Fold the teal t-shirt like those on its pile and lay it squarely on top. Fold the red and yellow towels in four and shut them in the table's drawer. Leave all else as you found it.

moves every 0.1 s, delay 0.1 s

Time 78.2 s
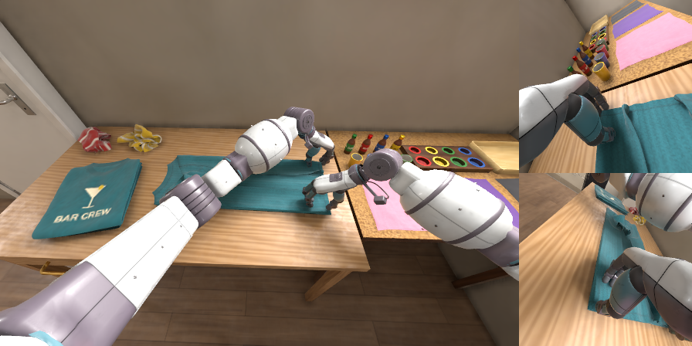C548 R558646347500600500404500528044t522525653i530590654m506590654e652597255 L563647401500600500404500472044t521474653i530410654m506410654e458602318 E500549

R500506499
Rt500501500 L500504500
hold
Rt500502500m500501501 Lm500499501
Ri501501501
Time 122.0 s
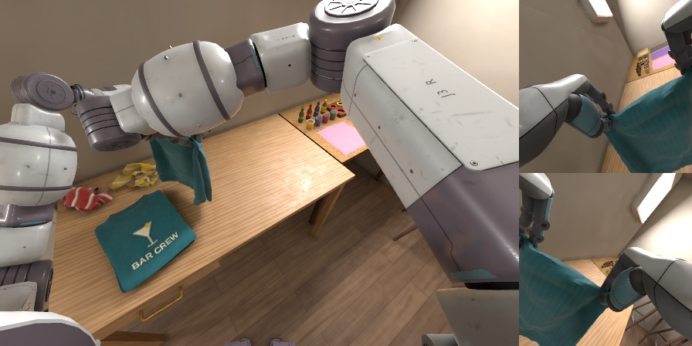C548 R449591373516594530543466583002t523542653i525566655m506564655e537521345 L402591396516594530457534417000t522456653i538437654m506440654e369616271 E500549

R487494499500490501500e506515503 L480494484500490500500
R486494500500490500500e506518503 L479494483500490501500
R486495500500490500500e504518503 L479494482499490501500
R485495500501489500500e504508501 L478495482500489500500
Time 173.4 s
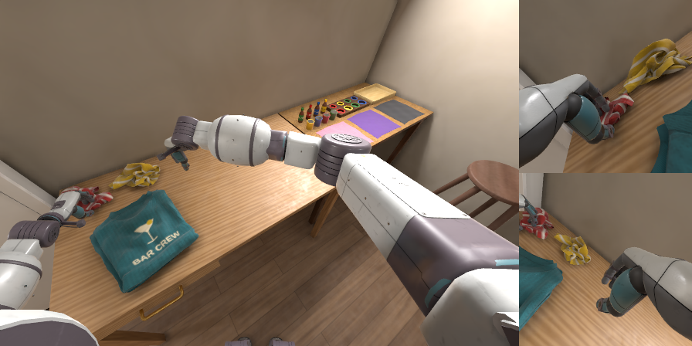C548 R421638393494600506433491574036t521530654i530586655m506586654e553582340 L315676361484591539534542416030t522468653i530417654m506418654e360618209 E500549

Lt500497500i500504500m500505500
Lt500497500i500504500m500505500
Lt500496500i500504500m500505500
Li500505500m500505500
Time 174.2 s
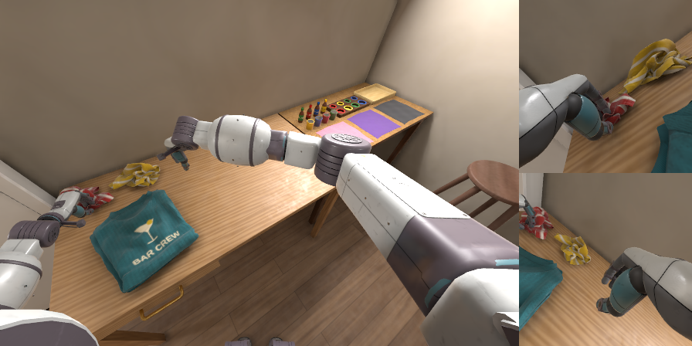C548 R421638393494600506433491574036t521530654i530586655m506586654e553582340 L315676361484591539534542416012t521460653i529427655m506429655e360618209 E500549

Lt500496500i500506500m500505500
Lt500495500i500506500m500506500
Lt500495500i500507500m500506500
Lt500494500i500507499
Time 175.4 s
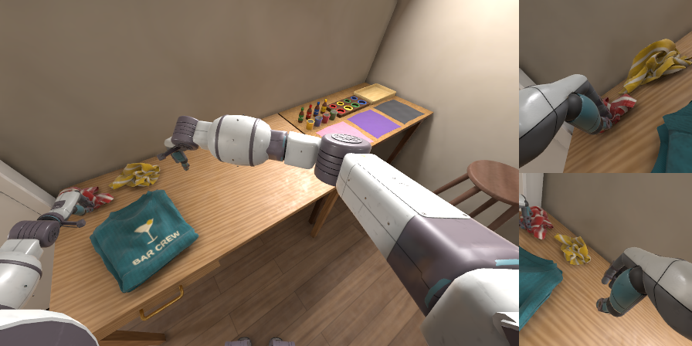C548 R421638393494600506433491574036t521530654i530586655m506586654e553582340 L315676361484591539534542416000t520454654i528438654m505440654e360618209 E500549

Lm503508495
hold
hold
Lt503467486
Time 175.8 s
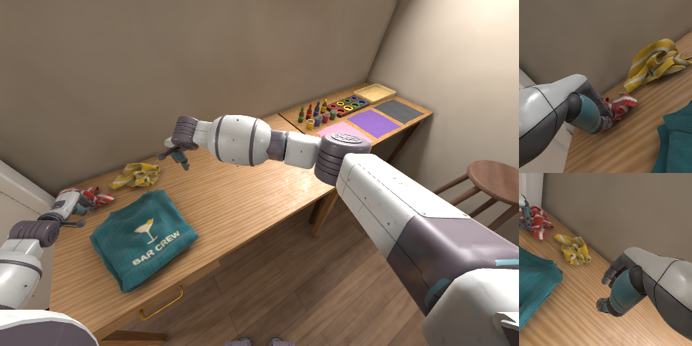C548 R421638393494600506433491574036t521530654i530586655m506586654e553582340 L315676361484591539534542416000t522453654i531439654m506441654e360618209 E500549

hold
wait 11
L500491500
L500481500
L500473500e488485495
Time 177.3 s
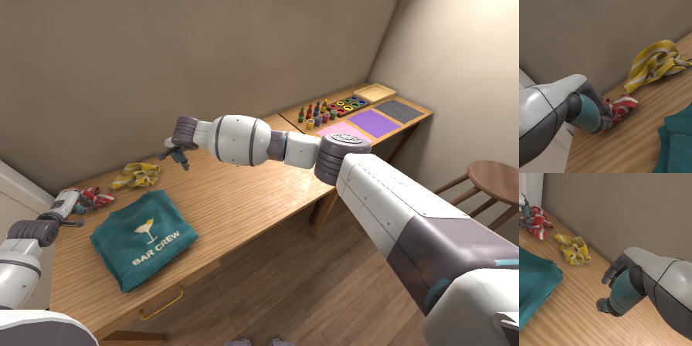C548 R421638392494600506433491574036t521530654i530586655m506586654e553582340 L315674361484591539534542416000t522452654i532439655m507441654e360617208 E500549

L500471500500501500500e486482494
L500468500
L500465501500502499500
L501462500
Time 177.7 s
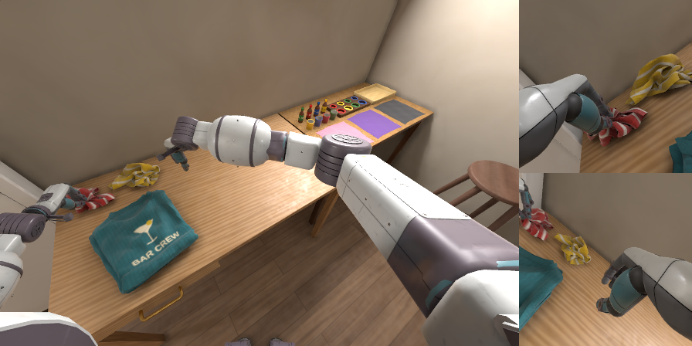C548 R421638392494600506433491574036t521530654i530586655m506586654e553583339 L315661360484591539533542416000t522452654i532439655m507441654e355611205 E500549

L501460500500502500500
L502459499
L501455500500502500500
L502454500500502499500
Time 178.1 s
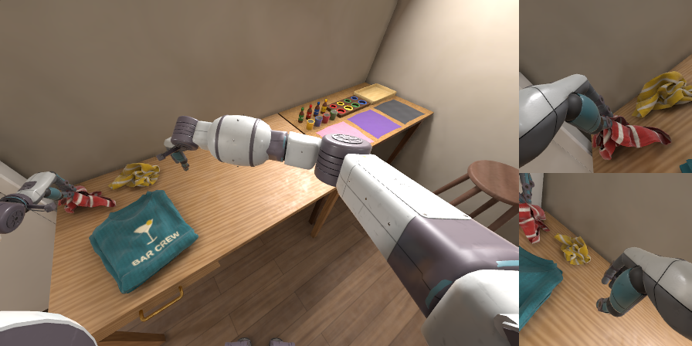C548 R421638392494600506433491574036t521530654i530586655m506586654e553583339 L315647360485591539531542415000t522452654i532439655m507441654e350602203 E500549

L503452501500503500500
L505452501500503500500
L506449501500503500500
L508448501500503500500e487471500
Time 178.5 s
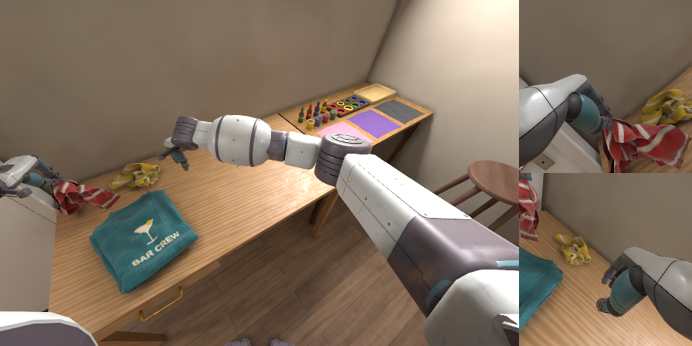C548 R421638392494600506433491574036t521530654i530586655m506586654e553582339 L317625360487591540528542414000t522452654i532439654m507441654e344591202 E500549

L508448502500504500500e488473501
L508449502500504500500
L508449502500503499500
L508449502500503500500
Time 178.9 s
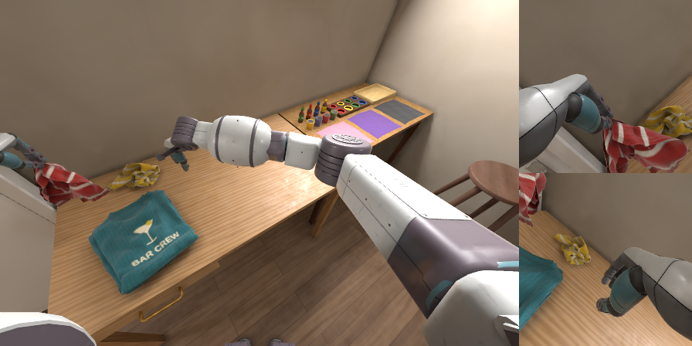C548 R421638391494600506433492574036t521530654i530586655m506586654e553583339 L321603360489591541524542413000t522452654i532439654m507441654e339581202 E500549

L509449503500503500500
L509451503501503500500e493484508
L509452503501503500500
L509454503501504500500
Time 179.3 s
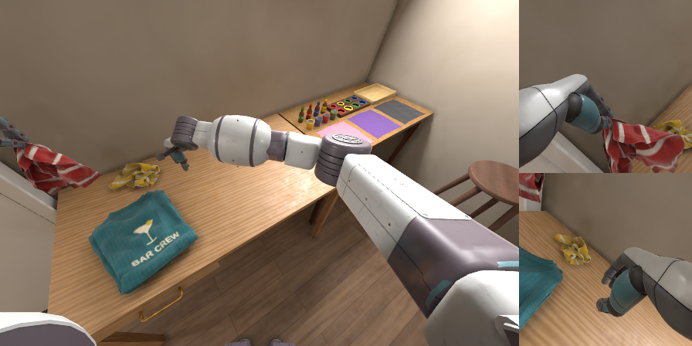C548 R421638391494600506433491574036t521530654i530586655m506586654e553583339 L324582362490590542520543412000t522452654i532439654m507441654e337575205 E500549

L509456503501503500500
L509458504501503500500
L509460504501503500500
L508463504501503500500e495486511
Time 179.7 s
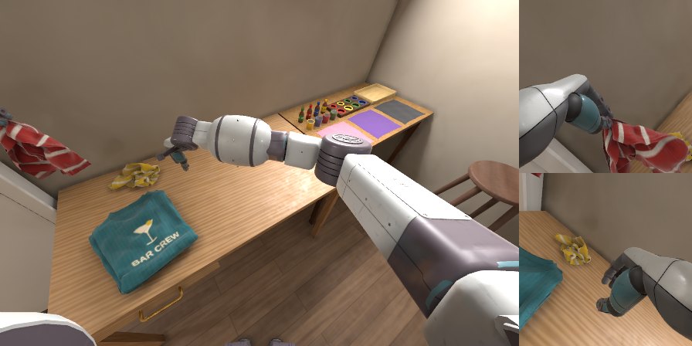C548 R421638391494600506433491574036t521530654i530586655m506586654e553583339 L328565363492590544516544412000t522452654i532439654m507441654e335570209 E500549

L508465503501502500500e495484510
L508468503501502500500
L508472503501502500500
L507473503501502500500
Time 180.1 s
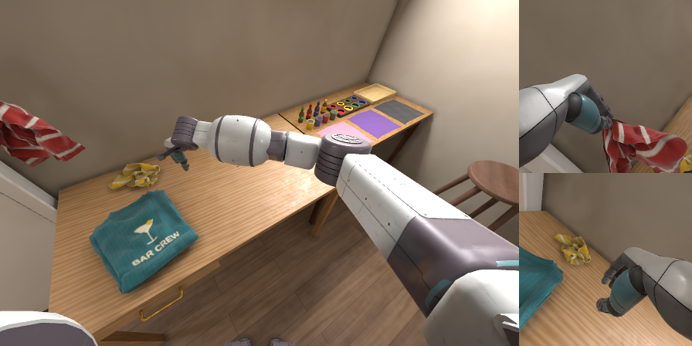C548 R421638392494600506433492574036t521530654i530586655m506586654e553582339 L332551365493589545513545412000t522452654i532439654m507441654e332565214 E500549

L506476503501502500500
L504487502
hold
hold
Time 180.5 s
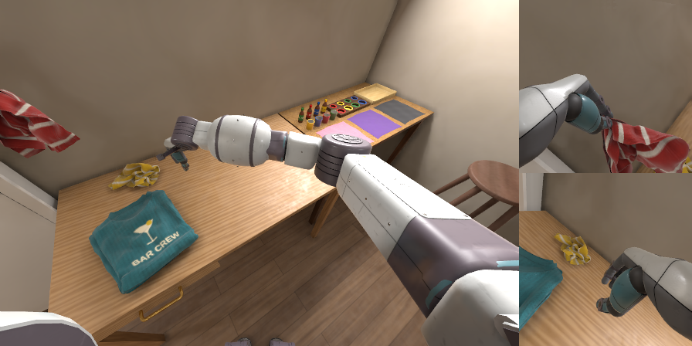C548 R421638392494600506433491574036t521530654i530586655m506586654e553582339 L334543366494589546511546412000t522452654i532439654m507441654e331561217 E500549

hold
hold
L500500500
hold
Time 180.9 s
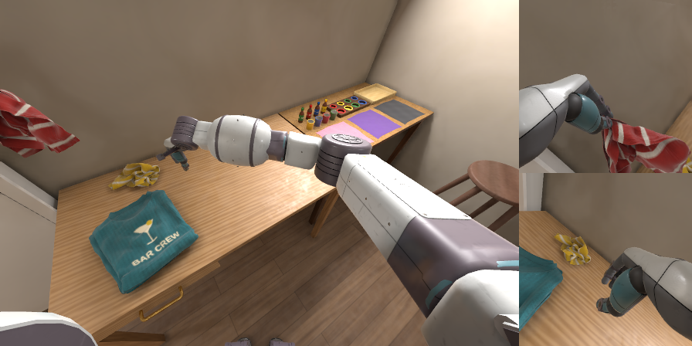C548 R421638392494600506433491574036t521530654i530586655m506586654e553582339 L334543366494588546511547412000t522452654i532439654m507441654e332561217 E500549

hold
hold
hold
hold
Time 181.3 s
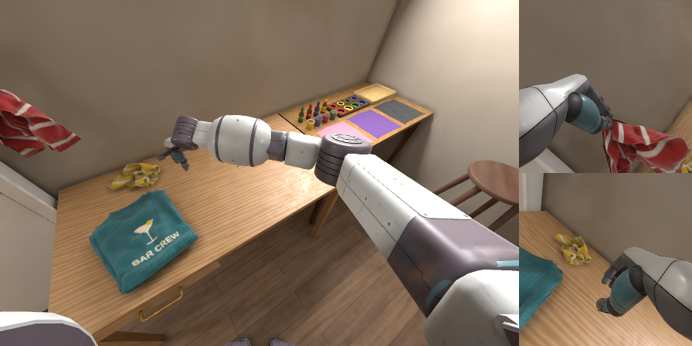C548 R421638392494600506433491574036t521530654i530586655m506586654e553582339 L334543366494588546511547412000t522452654i532439654m507441654e332561217 E500549

hold
hold
hold
hold
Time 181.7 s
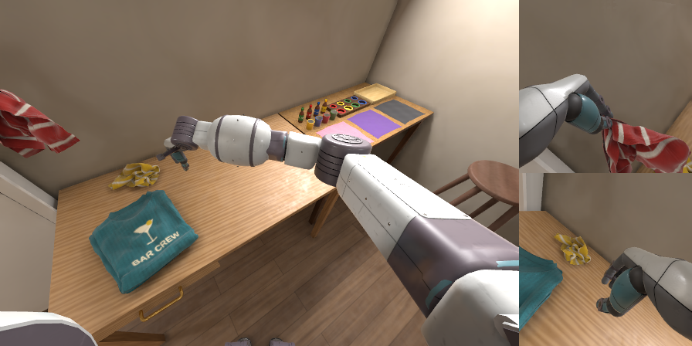C548 R421638392494600506433491574036t521530654i530586655m506586654e553582339 L334543366494588546511547412000t522452654i532439654m507441654e332561217 E500549

hold
hold
hold
hold
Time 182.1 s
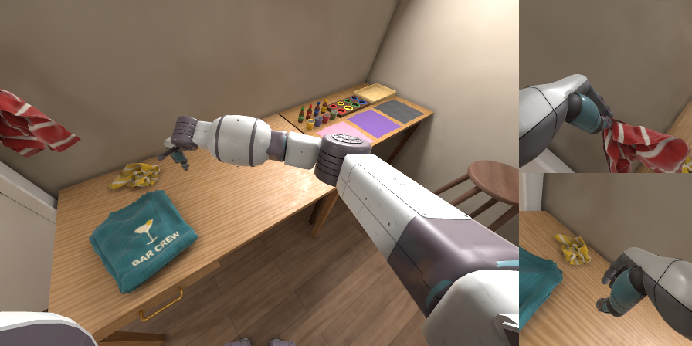C548 R421638392494600506433491574036t521530654i530586655m506586654e553582339 L334543366494588546511547412000t522452654i532439654m507441654e332561217 E500549

hold
B500499501
B501496503
B502492506
B502488510
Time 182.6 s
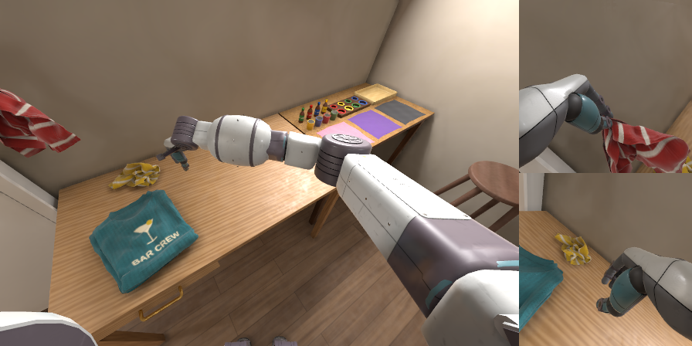C548 R421638392494600506433491574036t521530654i530586655m506586654e553582339 L334543366495588546512547412000t522452654i532439654m507441654e332561217 E500549

B502485512
B503482515
B504479517
B505475520
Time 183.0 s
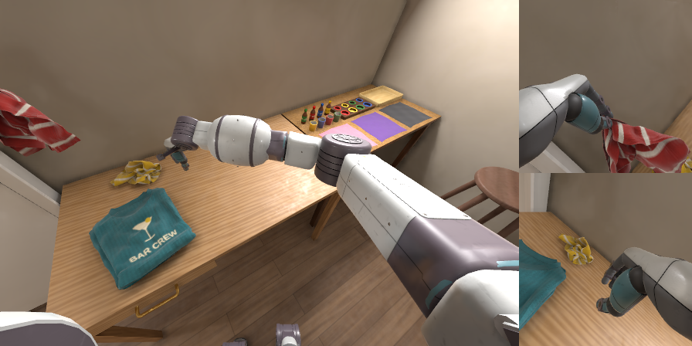C548 R421638392494600506433491574036t521530654i530586655m506586654e553582339 L334543366494588546511547412000t522452654i532439654m507441654e332561217 E500549

B505473522
B506470524
B507468525
B507466527
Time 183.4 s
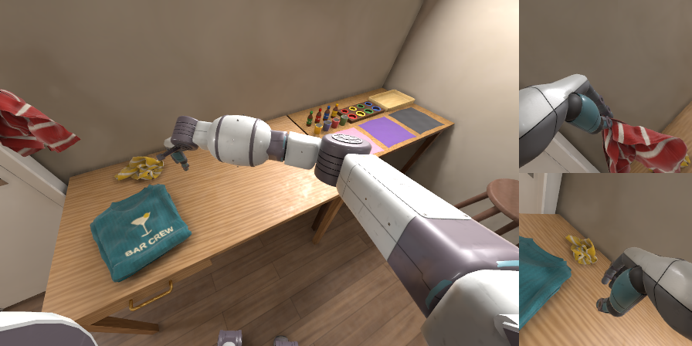C548 R421638392494600506433491574036t521530654i530586655m506586654e552583339 L334543366495588546511547412000t522452654i532439654m507441654e330561218 E500549

B507464529
B507462531
B508461532
B508460532
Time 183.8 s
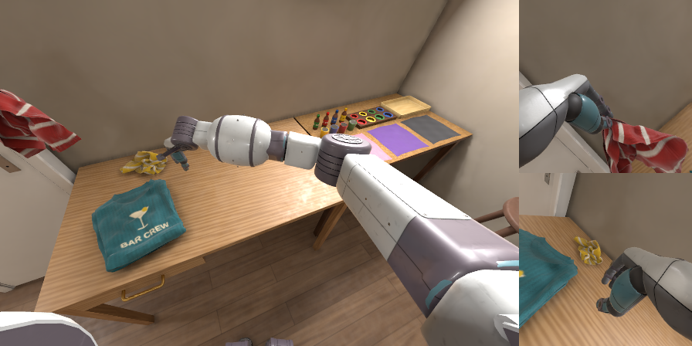C548 R421638392494600506433491574036t521530654i530586655m506586654e553582338 L334543366495588546511547412000t522452654i532439655m507441654e330561219 E500549

B509459533
B509459533
B509459534
B508459533
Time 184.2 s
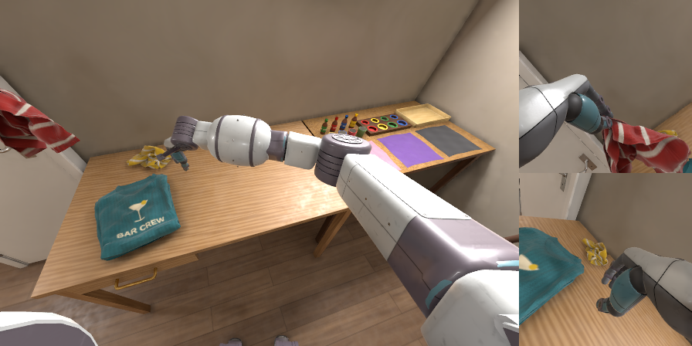C548 R421638392494600506433491574036t521530654i530586655m506586654e552582338 L334543366494588546511547412000t522452654i532439655m507441654e329561219 E500549

B508459533
B508460532
B508461532
B508462531
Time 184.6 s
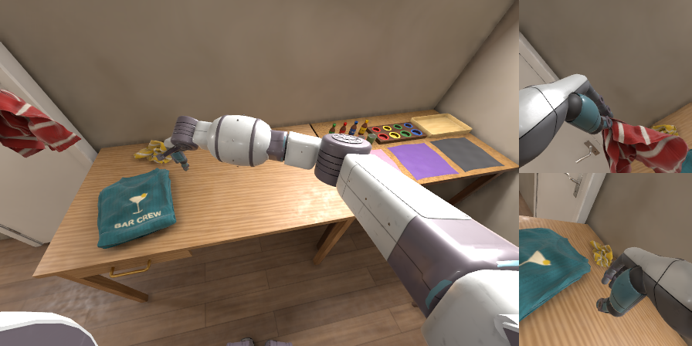C548 R421638392494600506433491574036t521530654i530586655m506586654e553582340 L334543366495588546511547412000t522452654i532439655m507441654e332561217 E500549

B507464529
B507466527
B506468526
B506470524
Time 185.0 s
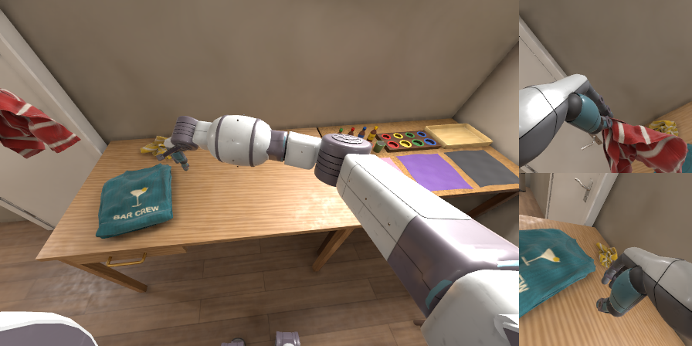C548 R421638392494600506433491574036t521530654i530586655m506586654e552583339 L334543366494588546511547412000t522452654i532439655m507441654e330561218 E500549

B505473522
B505476519
B504479517
B503482515
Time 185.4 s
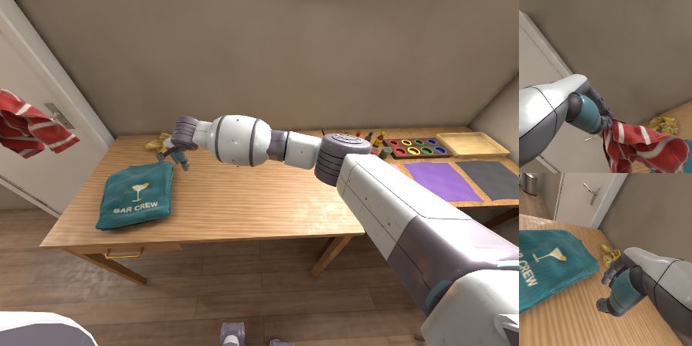C548 R421638392494600506433491574036t521530654i530586655m506586654e552582339 L334543366494588546511547412000t522452654i532439655m507441654e330561218 E500549

B502485512
L499500499 B502489509
B502492507
B501495504
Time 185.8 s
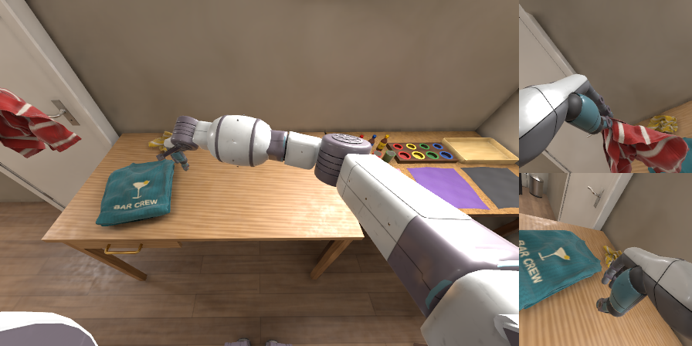C548 R421638392494600506433491574036t521530654i530586655m506586654e553583339 L334543366494588546511547412000t522452654i532439655m507441654e331561218 E500549

hold
hold
hold
hold
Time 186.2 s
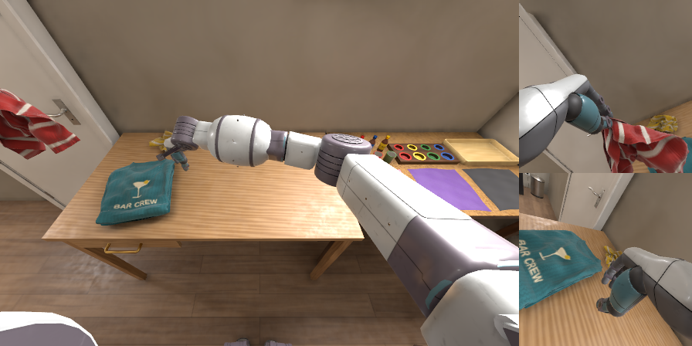C548 R421638392494600506433491574036t521530654i530586655m506586654e553583339 L334543366494588546511547412000t522452654i532439655m507441654e332561217 E500549

hold
hold
hold
hold
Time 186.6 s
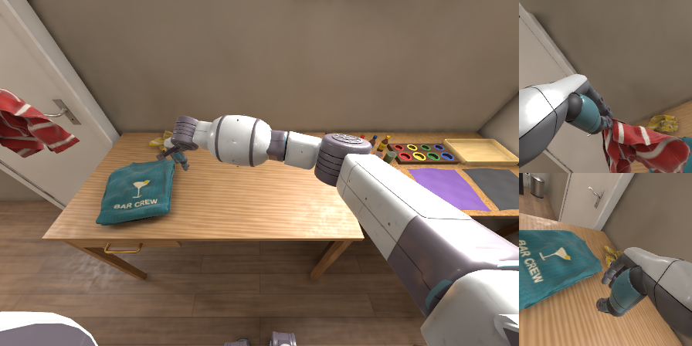C548 R421638392494600506433491574036t521530654i530586655m506586654e553582339 L334543366494588546511547412000t522452654i532439655m507441654e332561217 E500549

hold
hold
hold
hold
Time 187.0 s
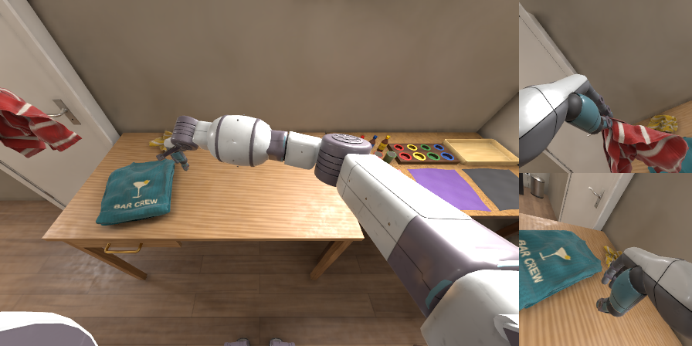C548 R421638392494600506433491574036t521530654i530586655m506586654e553582339 L334543366494588546511547412000t522452654i532439655m507441654e332561217 E500549

hold
hold
hold
hold
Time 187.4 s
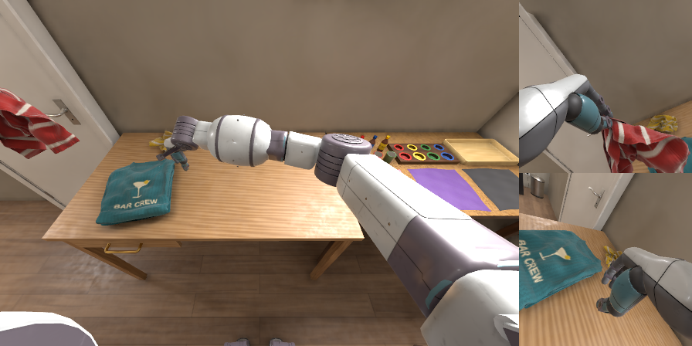C548 R421638392494600506433491574036t521530654i530586655m506586654e553582339 L334543366494588546511547412000t522452654i532439655m507441654e332561217 E500549

hold
hold
hold
hold
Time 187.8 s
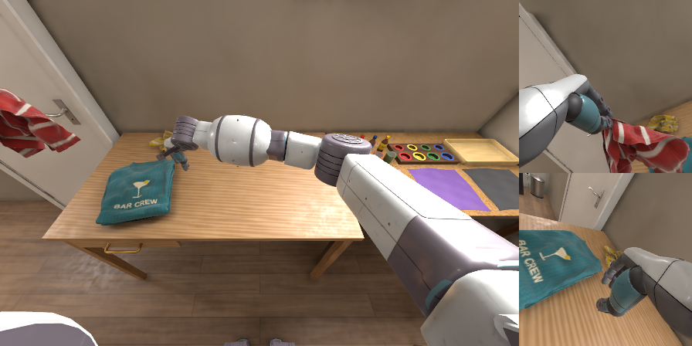C548 R421638392494600506433491574036t521530654i530586655m506586654e553582339 L334543366494588546511547412000t522452654i532439655m507441654e332561217 E500549

hold
hold
hold
hold
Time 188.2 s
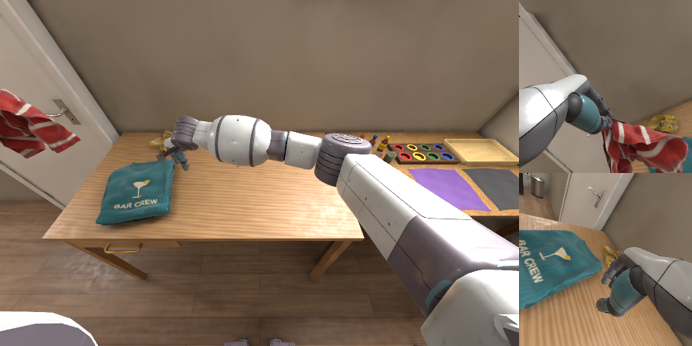C548 R421638392494600506433491574036t521530654i530586655m506586654e553582339 L334543366494588546511547412000t522452654i532439655m507441654e332561217 E500549

hold
hold
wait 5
R507500499501500501500 L508501503500501500500
R514500498t500496500i500503500m500504500 L517502507500502500500
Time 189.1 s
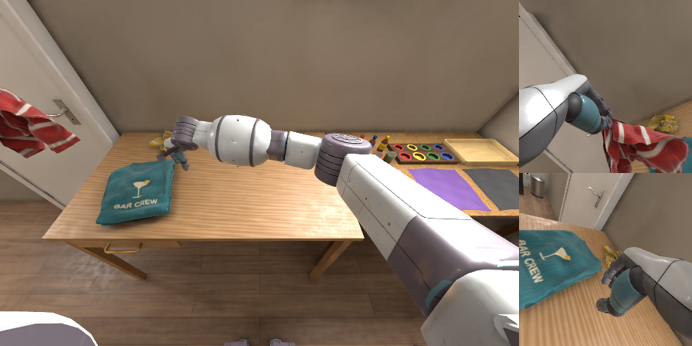C548 R421638392494600506433491574036t521530654i530586655m506586654e553582339 L334543366494588546511547412000t522452654i532439655m507441654e332561217 E500549

R521500498502500502500t500492500i500507500m500507500 L524502510500503500500
R523499498502499502500t500490500i500510500m500510500 L527501511500504500500
R524500497502499502500t500489500i500511500m500511500 L528502511500505500500
R524500497502499502500t500489500i500510500m500510500 L529503511500505500500
